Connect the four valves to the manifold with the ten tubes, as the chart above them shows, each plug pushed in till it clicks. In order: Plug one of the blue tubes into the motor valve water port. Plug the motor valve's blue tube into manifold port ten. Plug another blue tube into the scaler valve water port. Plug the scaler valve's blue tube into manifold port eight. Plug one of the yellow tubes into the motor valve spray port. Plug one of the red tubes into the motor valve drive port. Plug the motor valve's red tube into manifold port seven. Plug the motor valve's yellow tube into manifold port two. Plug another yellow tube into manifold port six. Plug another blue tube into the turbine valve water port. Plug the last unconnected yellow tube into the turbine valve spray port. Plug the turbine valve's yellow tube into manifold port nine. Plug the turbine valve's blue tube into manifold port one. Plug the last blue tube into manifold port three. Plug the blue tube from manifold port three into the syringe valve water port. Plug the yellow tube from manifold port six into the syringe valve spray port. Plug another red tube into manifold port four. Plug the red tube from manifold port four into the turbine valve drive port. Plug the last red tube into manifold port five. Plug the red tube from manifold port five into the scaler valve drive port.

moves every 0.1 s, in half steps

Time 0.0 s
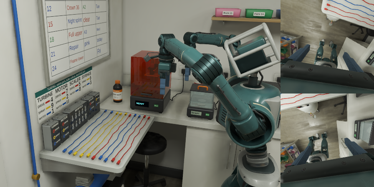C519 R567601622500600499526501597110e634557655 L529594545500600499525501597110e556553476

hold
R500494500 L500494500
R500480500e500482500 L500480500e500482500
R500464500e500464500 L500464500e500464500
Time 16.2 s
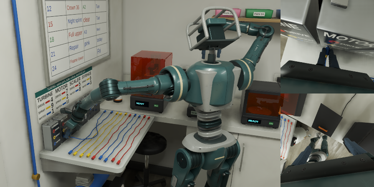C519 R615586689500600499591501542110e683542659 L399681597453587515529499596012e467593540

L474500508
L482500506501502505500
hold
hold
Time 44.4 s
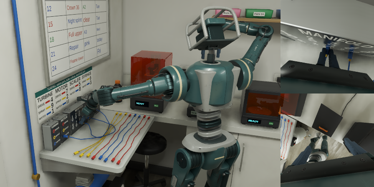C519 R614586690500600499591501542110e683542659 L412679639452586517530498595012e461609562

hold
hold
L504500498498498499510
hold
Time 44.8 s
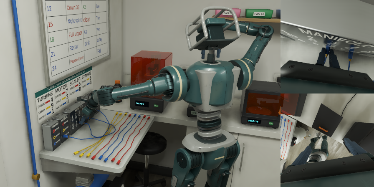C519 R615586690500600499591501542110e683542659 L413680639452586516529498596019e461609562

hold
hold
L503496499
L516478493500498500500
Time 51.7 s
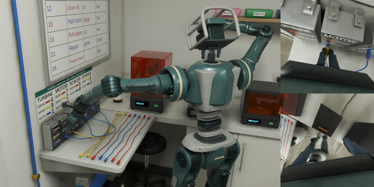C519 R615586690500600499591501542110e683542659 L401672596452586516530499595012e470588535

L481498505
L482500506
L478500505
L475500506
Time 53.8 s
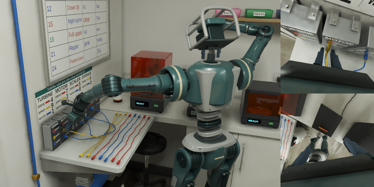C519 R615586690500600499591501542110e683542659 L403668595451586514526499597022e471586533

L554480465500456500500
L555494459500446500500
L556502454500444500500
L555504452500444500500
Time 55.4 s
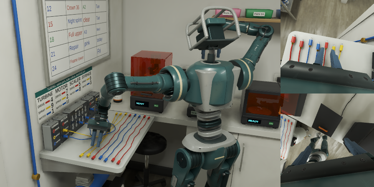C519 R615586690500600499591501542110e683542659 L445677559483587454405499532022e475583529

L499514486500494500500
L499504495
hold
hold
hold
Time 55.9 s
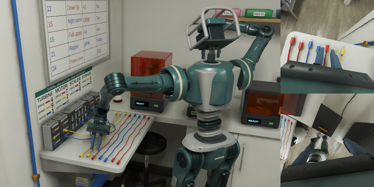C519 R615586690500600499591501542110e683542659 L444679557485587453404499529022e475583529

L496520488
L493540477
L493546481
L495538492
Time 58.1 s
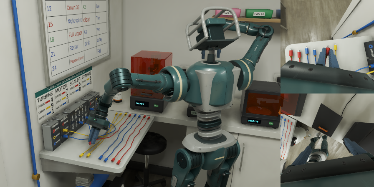C519 R615586690500600499591501542110e683543659 L440670558470587461420498560012e480577524

L468430537500556500500
L463440545500558500500
L454456556500558500500
L448474562499558502500
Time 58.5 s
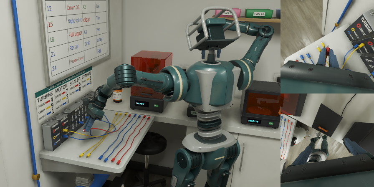C519 R615586689500600499591501542110e683542659 L431656569454587479456498590012e485572521

L445488567499558502500
L445498567500558500500
L443502566500558500500
L442504565500558500500
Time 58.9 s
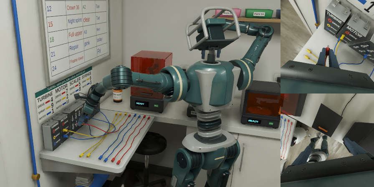C519 R615586690500600499591501542110e683542659 L421655582449586497491499600012e481575524

L440508564500558500500
L441516558502554501500
L453532539502536501500
L464542520500518500500
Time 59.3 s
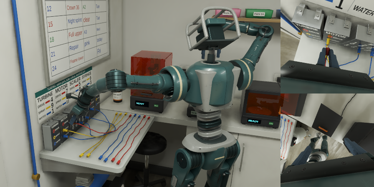C519 R615586690500600499591501542110e683542659 L408660594451586516529498596012e475580529

L477530507
L486510503
L495500501
hold
hold
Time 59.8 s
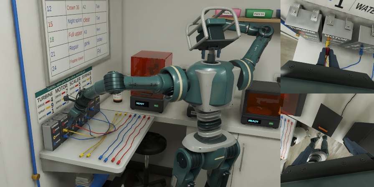C519 R615586689500600499591501542110e683542659 L405663595452586516530499595012e473583531

L486500503
L473500507
L471500508
L477500507499500502500
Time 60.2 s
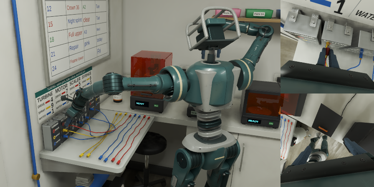C519 R615586690500600499591501542110e683542659 L401663596452586516530499596012e471585533

L482500506
L481502505
L477502507
L473502507
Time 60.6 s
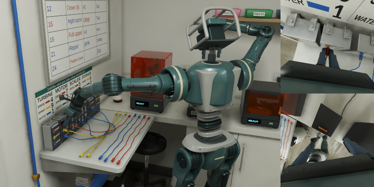C519 R615586689499600499591501542110e683542659 L399662596452586516530499596012e470587535

L475502506
hold
hold
L493502500
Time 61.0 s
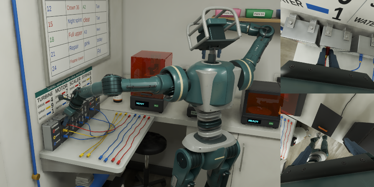C519 R615586689499600499591501542110e683542659 L398662597452587515530499596012e470587536

L503502499
L504500498
hold
hold
L504500498500500500510
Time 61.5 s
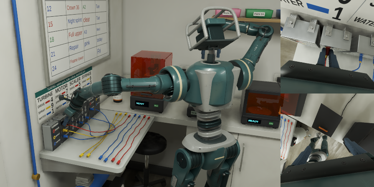C519 R615586690500600499591501542110e683542659 L398663597451586516530499596012e470586535

hold
hold
L502500501
L510490499
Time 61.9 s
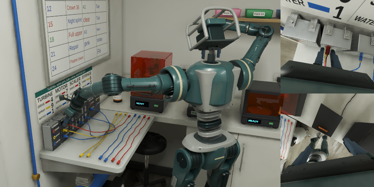C519 R615586689500600499591501542110e683542659 L399662596451585516530499596022e470586534

L528468496500504500500
L551460508500514500500e523478470
L576470537500528500500e520484475
L590486564501540498500
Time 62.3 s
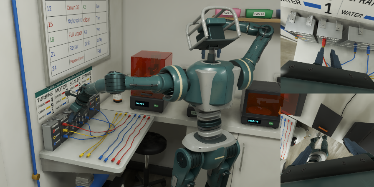C519 R615586689500600499591501542110e683542659 L409656599452585521539499592022e474582529

L596496577499546497500
L595500586500548500500
L592504588500548500500
L587508592500546500500
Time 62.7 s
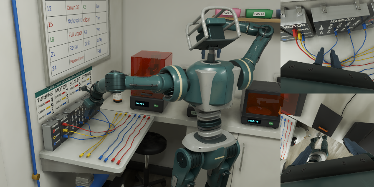C519 R615586689500600499591501542110e683542659 L429655616462585535568500573022e474582530

L585512596501546498500
L581516598501548498500
L579516597500548500500
L579514597500546500500
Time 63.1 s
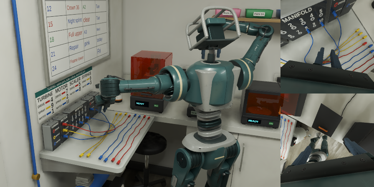C519 R615586689500600499591501542110e683542659 L446658637476585546589500546022e467591539

L581514598500546500500
L579516597500546500500
L578522592500546500500
L575530585500544500500
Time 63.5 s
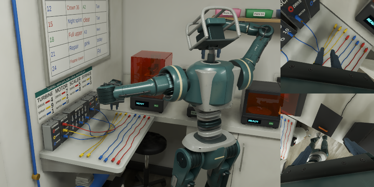C519 R615586690500600499591501542110e683542659 L463662657493586551599500514022e462605555

L574536578500542500500
L572542574500540500500e498548576
L568546569500538500500
L557544565501534498500
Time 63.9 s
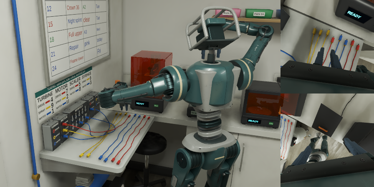C519 R615586689500600499591501542110e683542659 L478670674508586551599501484022e461616572

L537542555501524498500
L516530540502512501500
L506516520
L502506508
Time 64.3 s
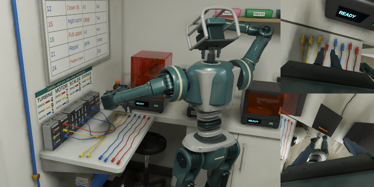C519 R615586690500600499591501542110e683542659 L484677682514585550596501473022e463621581

L501502503500500500500
L500502500
hold
hold
hold
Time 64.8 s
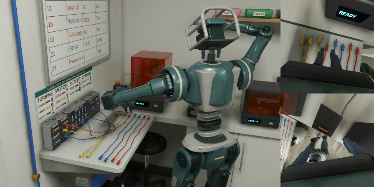C519 R615586689500600499591501542110e683542659 L484677683514585550596501473022e463622581

L501522510
L501542517500502500500
L503546514
L501536505
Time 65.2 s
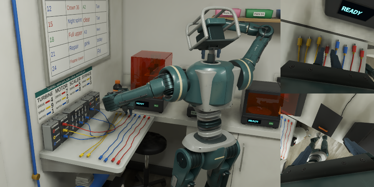C519 R615586690500600499591501542110e683542659 L484683685514586550596501472022e465625584

L500526500
L500516500
hold
hold
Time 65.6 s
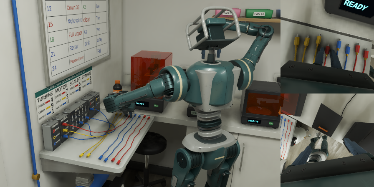C519 R615586689500600499591501542110e683542659 L484687685514585550596501472022e466626584

hold
hold
L499500502500500500478
hold
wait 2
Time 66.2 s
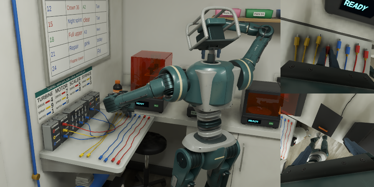C519 R615586689500600499591501542110e683542659 L484687685514585550596501472012e466626584

L500496500500498500500
L497470498500494500500
L492438493500488500500
L477414479500474500500
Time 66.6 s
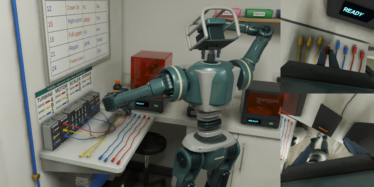C519 R615586690500600499591501542110e683542659 L484683685513585551597501475012e464624583

L461404465500460500500
L448396455500450500500
L445400448500448500500
L436416440500448500500
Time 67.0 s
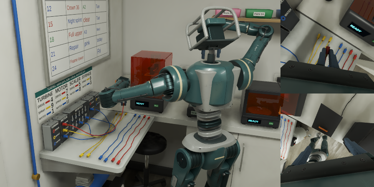C519 R615586689500600499591501542110e683542659 L474660676495585552600500509012e461615573

L423434430498448499500
L413466419498446499500
L408494409500444500500
L405514405500446500500
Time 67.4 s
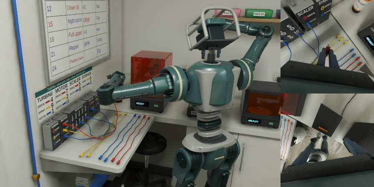C519 R615586689500600499591501542110e683542659 L459652661479586547591500542012e461606558

L404520407500446500500
L407532414500448500500
L413542419500448500500
L418552427500450500500
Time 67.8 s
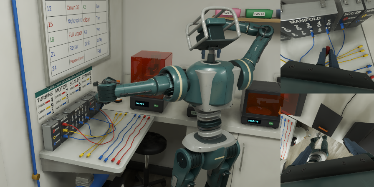C519 R615586689500600499591501542110e683542659 L436658640461586534564498577012e464598547

L424560436500452500500
L431568444499454502500
L437570453499458502500
L450564474500472500500
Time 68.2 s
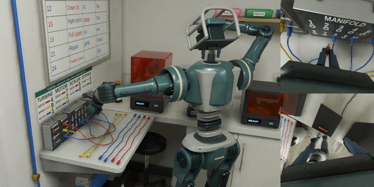C519 R615586689500600499591501542110e683542659 L421672628452586519535498594012e463600548

L464552494
L478530505
L487510506
hold
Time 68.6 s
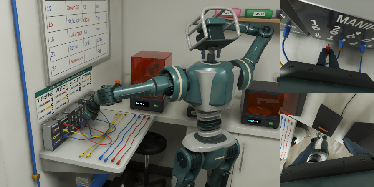C519 R615586690500600499591501542110e683542659 L416680628452586517530498595012e463605551

hold
hold
L488500504
L479502508
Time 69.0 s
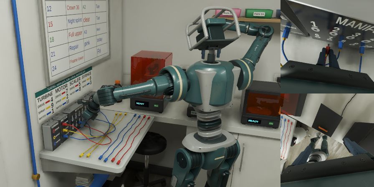C519 R615586689500600499591501542110e683542659 L415679628451586517530498595012e463605552

L479502508498500499500e496502514
L480500506
L481498507
L480500506
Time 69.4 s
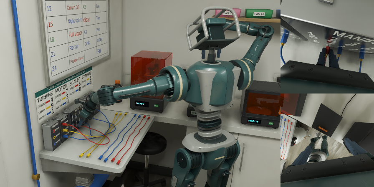C519 R615586689500600499591501542110e683542659 L411680629452586516530499595012e462606554

L476502509
L473502510
L477502507
L480502506502500504500
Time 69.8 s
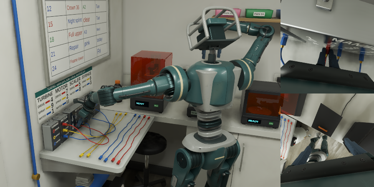C519 R615586689499600499591501542110e683542659 L410680630453587515530499596012e462607556

hold
hold
L491502504
L503502499
L504502500
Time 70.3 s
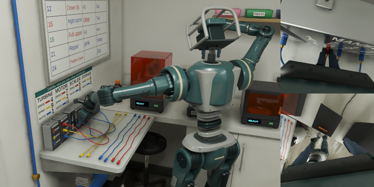C519 R615586689500600499591501542110e683542659 L410680630453587515529499596012e462606555

hold
hold
L504500500500500500510
hold
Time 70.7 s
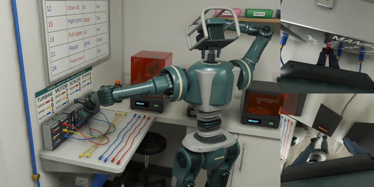C519 R614586690500600499591501542110e683542659 L410680630451586516529499596012e462606555

hold
hold
hold
L501500498
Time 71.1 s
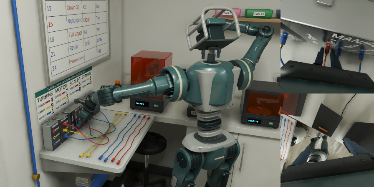C519 R615586689500600499591501542110e683542659 L410680630451586516529499596022e462606555

L509490496500502500500
L525468494500504500500
L542446504500514500500
L555434524500532500500
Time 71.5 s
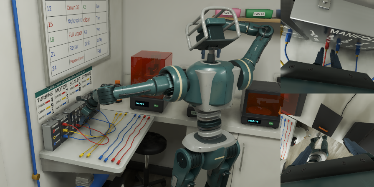C519 R615586690500600499591501542110e683542659 L414675629452586517532499595022e463603551

L564434546500546500500
L567436559501552498500
L567450571499552497500
L566464580500552500500
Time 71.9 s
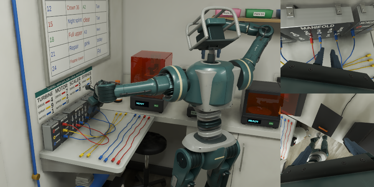C519 R615586689500600499591501542110e683542659 L429660641461586534565499576022e463600549

L566484589500552500500
L561500593500552500500
L559512596500552500500
L559516596500552500500
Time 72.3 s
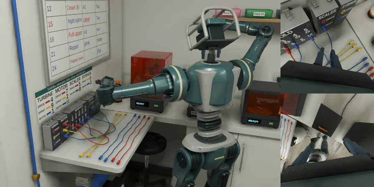C519 R615586689500600499591501542110e683542659 L442659660476586546589500547022e461607560

L559524592500552500500
L559536587502552501500e501532571
L559548580502552501500
L555556571500550500500
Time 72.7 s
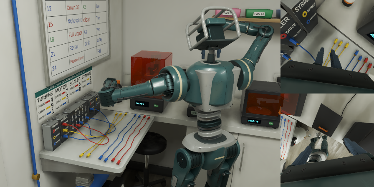C519 R615586689500600499591501542110e683542659 L455666679494585552599500510022e461615575

L545558560500542500500
L526550553502530501500
L509534538502516501500
L502518520500506500500
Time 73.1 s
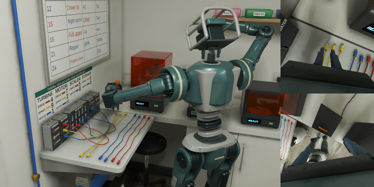C519 R615586690500600499591501542110e683542659 L461676691506585552599501487022e464621587

L500506507
hold
hold
hold
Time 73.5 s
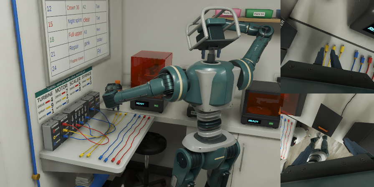C519 R615586689500600499591501542110e683542659 L461677691506585552599501487022e464622588

L498522511
L500542519
L501548517500502500500
L500538507
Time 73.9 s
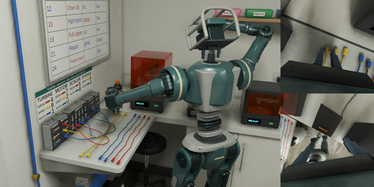C519 R615586690500600499591501542110e683542659 L461685695507585551599501486022e467625592

L499524502
L500516500
L500508500
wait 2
L500502500
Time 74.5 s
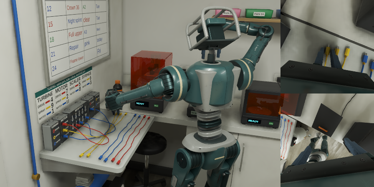C519 R615586689500600499591501542110e683542659 L461687695507585552599501486022e467627593

L500500500500500500478
hold
hold
hold
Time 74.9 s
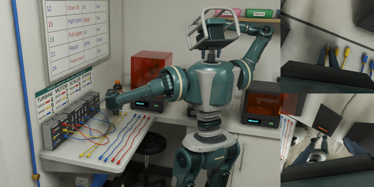C519 R615586689500600499591501542110e683542659 L461687695507585552599501486012e467627592

L500496500
L498474499500496500500
L496446495500490500500
L487422478500476500500
